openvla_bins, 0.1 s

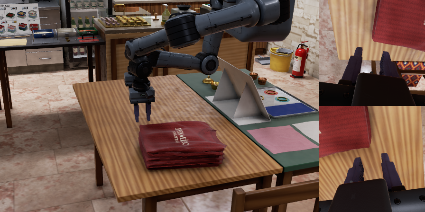R -101 -29 1762, 2 92 39, -98 9 -16, 34. L -67 47 1582, 2 92 39, 98 -9 17, 34. Base. Camera 887, 2 -92 -39

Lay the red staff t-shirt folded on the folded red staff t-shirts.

128 126 127 127 127 130 93 128 125 127 128 127 130 93 128 128 128
